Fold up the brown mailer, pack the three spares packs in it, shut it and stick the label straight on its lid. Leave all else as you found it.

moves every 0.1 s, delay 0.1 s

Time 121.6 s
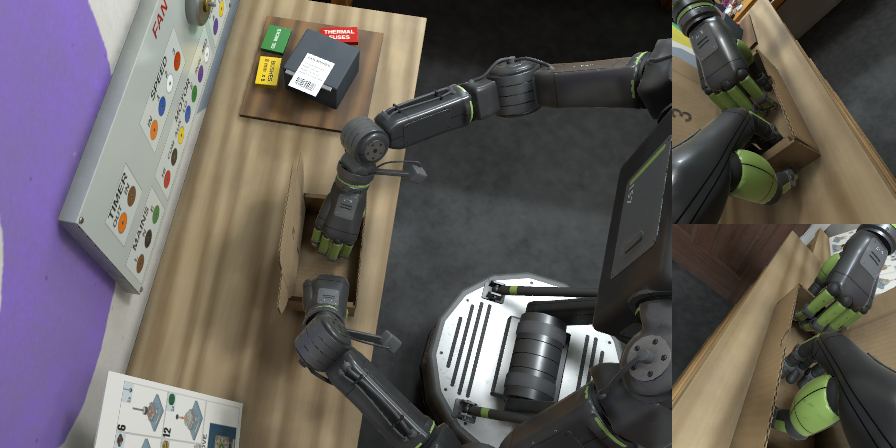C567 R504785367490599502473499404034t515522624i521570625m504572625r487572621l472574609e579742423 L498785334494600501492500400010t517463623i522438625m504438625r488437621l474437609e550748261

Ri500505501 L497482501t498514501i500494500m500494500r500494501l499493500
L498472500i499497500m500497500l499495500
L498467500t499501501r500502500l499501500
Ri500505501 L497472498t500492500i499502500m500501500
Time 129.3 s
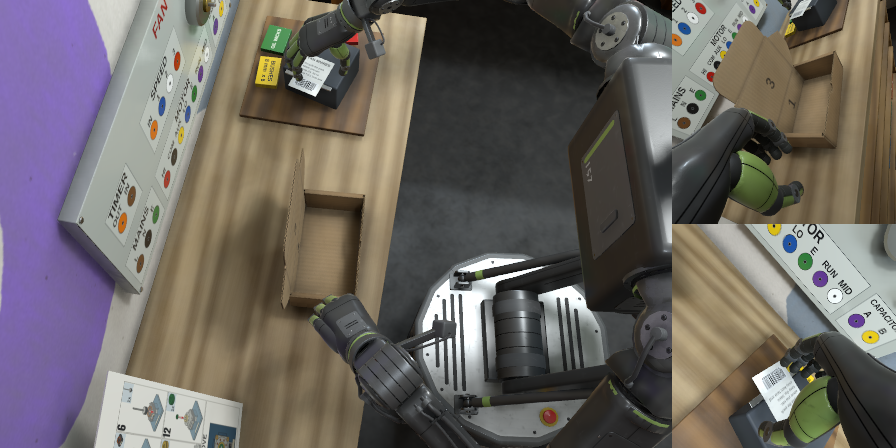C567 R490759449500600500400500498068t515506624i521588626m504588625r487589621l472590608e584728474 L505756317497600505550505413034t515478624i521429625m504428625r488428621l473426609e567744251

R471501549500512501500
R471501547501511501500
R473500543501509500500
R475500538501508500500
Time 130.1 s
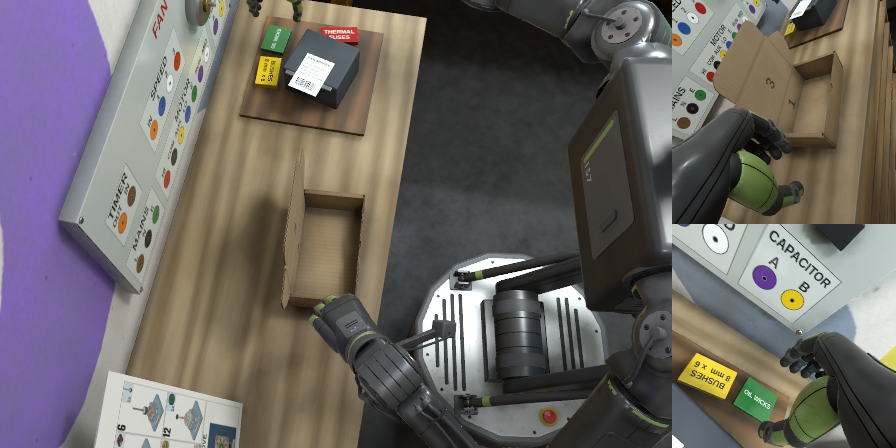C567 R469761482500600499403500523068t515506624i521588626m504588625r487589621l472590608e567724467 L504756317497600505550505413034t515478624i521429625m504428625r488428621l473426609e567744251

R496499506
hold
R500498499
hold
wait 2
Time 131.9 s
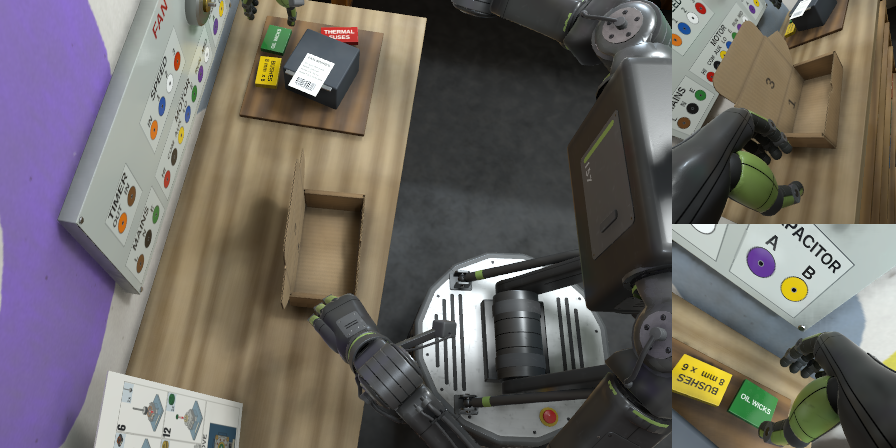C567 R467771482500600500403500525068t515506624i521588626m504588625r487589621l472590608e566728463 L505756317497600505550505413034t515478624i521429625m504428625r488428621l473426609e567744251

R501523498
R502517499
R502513499
R501506499
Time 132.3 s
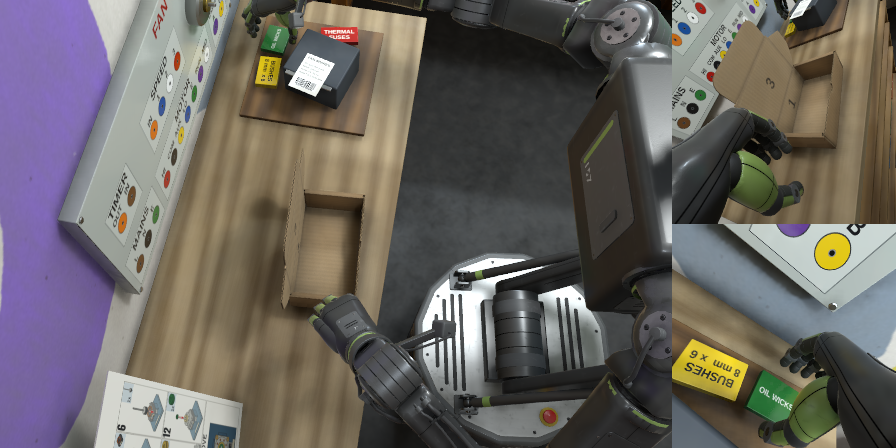C567 R467781481500600500404500527068t515506624i521588626m504588625r487589621l472590608e566731461 L505756317497600505550505413034t515478624i521429625m504428625r488428621l473426609e567744251

hold
hold
R501498500t500507500i500495500m500494500r500494500l500493501
Rt500513500i500489500m500488500r500488500l500487501
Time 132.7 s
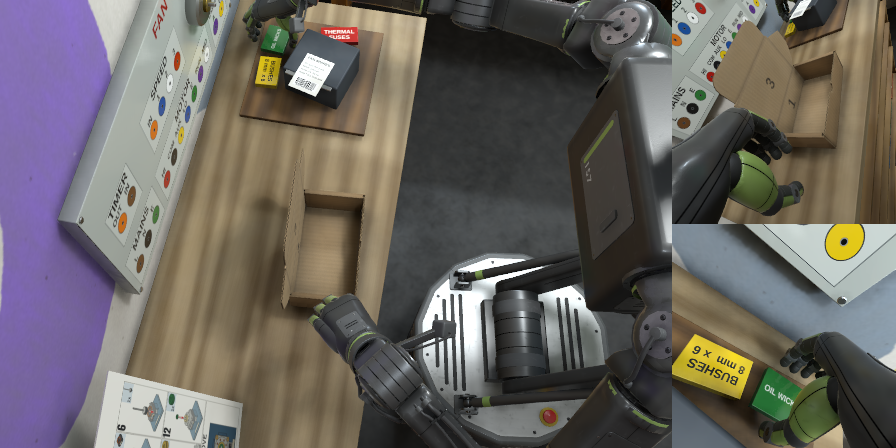C567 R467783481500600500404500527065t515507624i521587626m504587625r487588621l472588609e565732461 L505756317497600505550505413034t515478624i521429625m504428625r488428621l473426609e567744251

R501499500i500489500m500488500r500488500l500494500
Rt500502500i500500499m500499500r500495500l500497500
Rt500506499i500499499m500500499r500496500l500497500
Rt501511498i500496499m500498499r500498500
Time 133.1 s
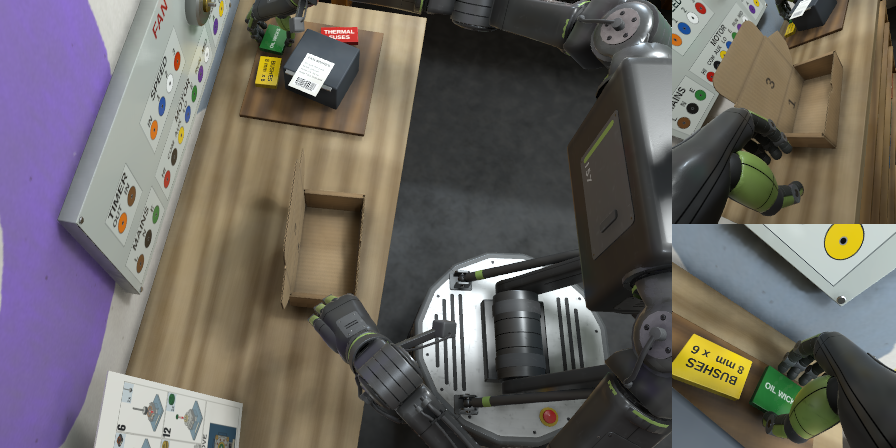C567 R467783482500600500404500527048t515516624i521580625m504579625r487577621l472579609e565732461 L505756317497600505550505413034t515478624i521429625m504428625r488428621l473426609e567744251

Rt501511499i500494500r500498500l500497500
Rt500507499m500496499r500498500l500498500
Rt500504500i500496500m500496500l500498500
Rm500497500r500498500
Rt500505500i500496500m500497500r500498500l500498500
hold
Rt500507499i500496500m500497500
hold
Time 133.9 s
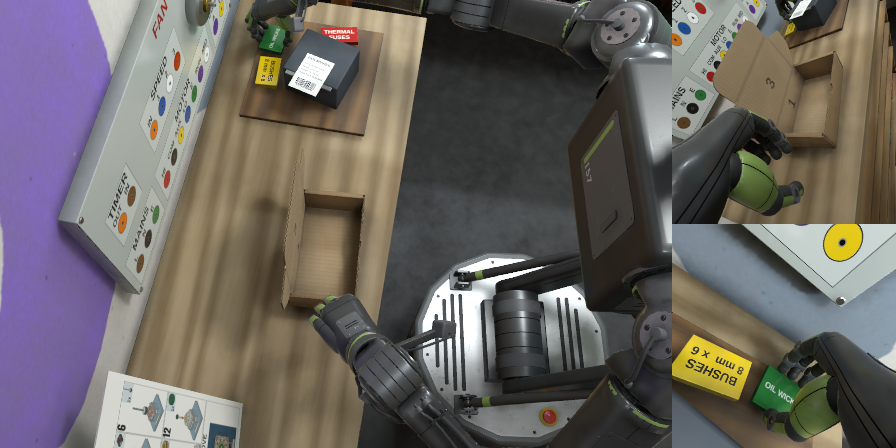C567 R467782482500600500404500527043t515519624i521578626m504577625r487573622l472574609e565731461 L505756317497600505550505413034t515478624i521429625m504428625r488428621l473426609e567744251

hold
R501495499
R501490499
R501482499t501505499i500496499m500497499r500502500l500502500
R501472499t500494501i500501500m499500500r500503500l500503500
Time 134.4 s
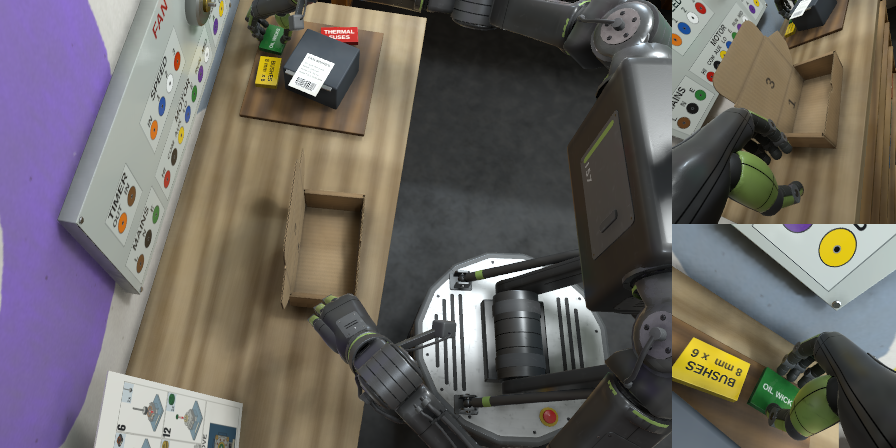C567 R467779481500600500404500527033t515526623i521573625m504574625r487573622l472574609e566731462 L504756317497600505550505413034t515478624i521429625m504428625r488428621l473426609e567744251

R501457499i500501500m500501500l500503500
R501465499
hold
R501498499
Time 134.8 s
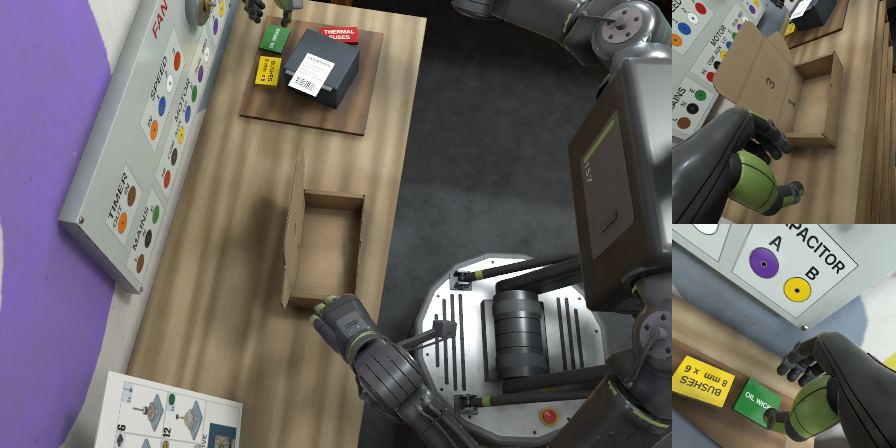C567 R467767481500600500404500527041t515519624i521574625m504575625r487575622l472577609e566727464 L505756317497600505550505413034t515478624i521429625m504428625r488428621l473426609e567744251

hold
Rt500498500i500503500m500502500r500502500l500503500
Rt500486500i500514500m500513500r500514500l500513499
R501500499
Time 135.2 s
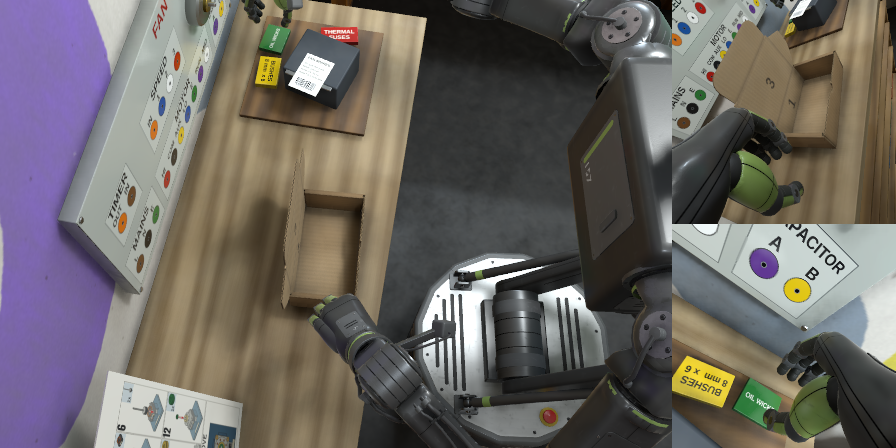C567 R467767481500600500404500527050t515515625i521580625m504580625r487580622l472583609e565727464 L505756317497600505550505413034t515478624i521429625m504428625r488428621l473426609e567744251

R501501500
R500502500500501500500l500502500
R500503500
R500504500500501500500
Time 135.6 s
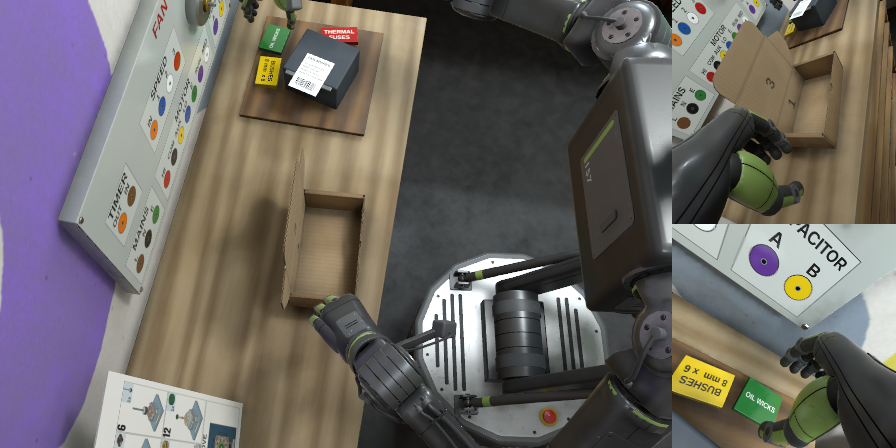C567 R467768482500600500404500527068t515505624i521588625m504588625r487589622l472591609e565727464 L505756317497600505550505413034t515478624i521429625m504428625r488428621l473426609e567744251

R500506500501501500500
R500507500
R501508500
R501509500
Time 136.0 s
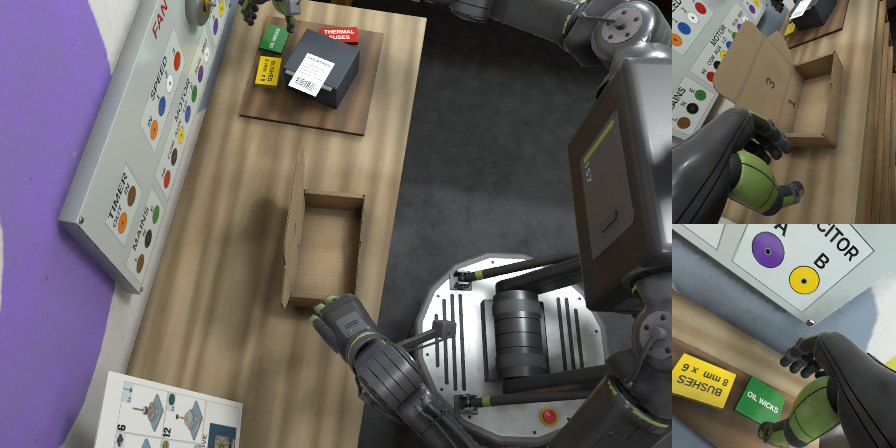C567 R466772482500600500404500528068t515505624i521588625m504588625r487589622l472590609e565728463 L505756317497600505550505413034t515478624i521429625m504428625r488428621l473426609e567744251

R501513499
R501518499
R501519499500501500500
R501516499
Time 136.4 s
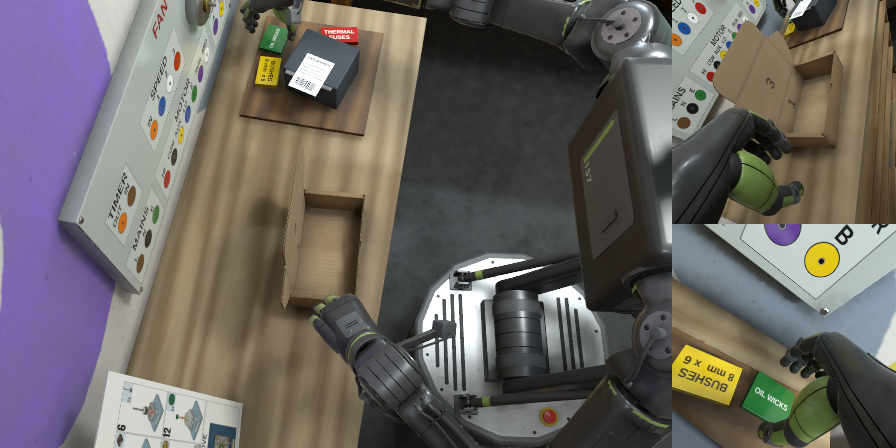C567 R466779482500600500404500529068t515505624i521588625m504588625r487589622l472590609e564731461 L505756317497600505550505413034t515478624i521429625m504428625r488428621l473426609e567744251

R501510500
R501504500
R501500499
hold
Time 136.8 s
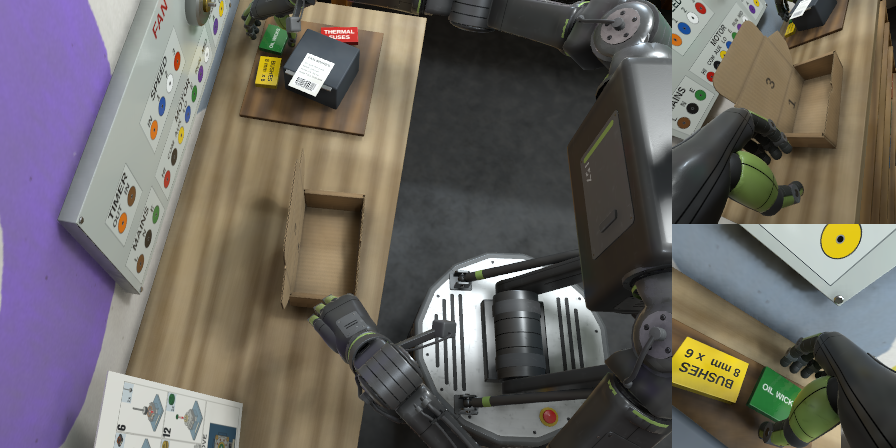C567 R466783482500600500404500529068t515505624i521588625m504588625r487589622l472590609e564731460 L505756317497600505550505413034t515478624i521429625m504428625r488428621l473426609e567744251

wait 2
R501500499
R501501499
R501503499
R501504499
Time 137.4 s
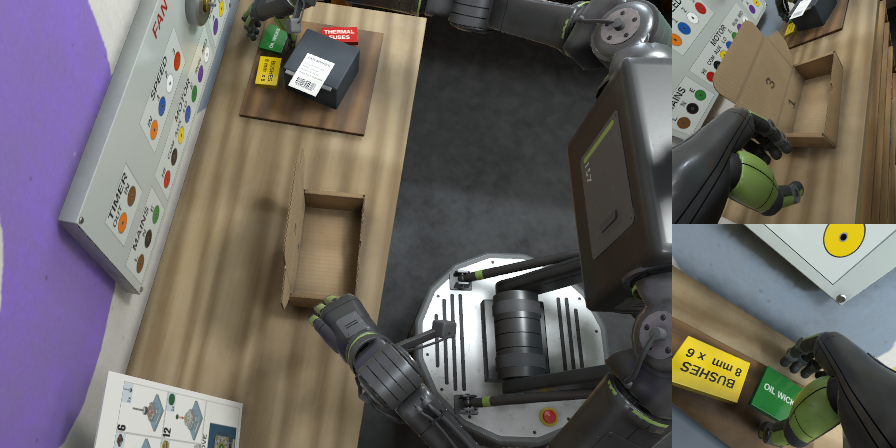C567 R466784482500600500404500529068t515505624i521588625m504588625r487589622l472590609e564732460 L505756317497600505550505413034t515478624i521429625m504428625r488428621l473426609e567744251

R501504499
R501498499
Rt501501500
hold
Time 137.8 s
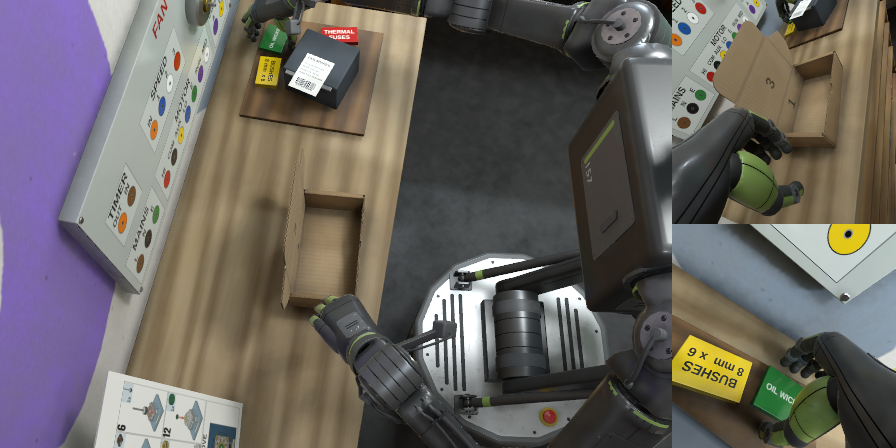C567 R466784482500600500404500529068t515505624i521588625m504588625r487589622l472590609e564732460 L505756317497600505550505413034t515478624i521429625m504428625r488428621l473426609e567744251

R502499500
hold
hold
R501498500500499501500
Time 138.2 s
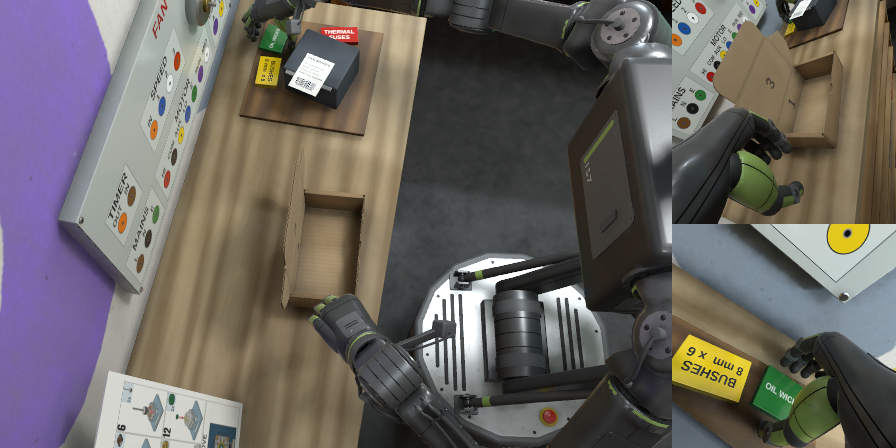C567 R466784482500600500404500529068t515505624i521588625m504588625r487589622l472590609e564732460 L505756317497600505550505413034t515478624i521429625m504428625r488428621l473426609e567744251

R501498500500499502500t499506500i500493500m500494500r500494500l500495501
Rt500512500i500487500m500488500r500488500l500487500
Rt500512500i500488500m500488500r500488500
Rt500504500i500499500m499500500r500494500l500496499
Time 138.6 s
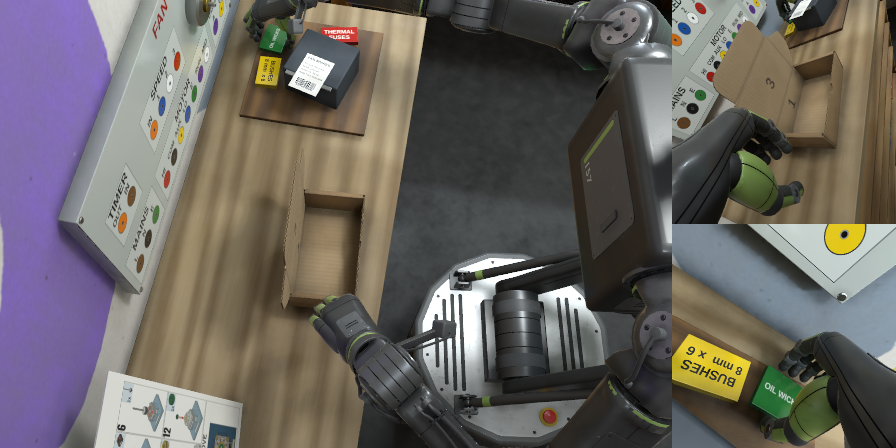C567 R466784482498600500404499528048t515514624i521577625m504577625r487578622l472578609e565732460 L505756317497600505550505413034t515478624i521429625m504428625r488428621l473426609e567744251

Rt500507499i500498500m500501500r500496500l500498500
Rt500511499i500495500m500499500
hold
Rt500511498i500493499m500496499l500497500
Rt500512498i500492499l500497500
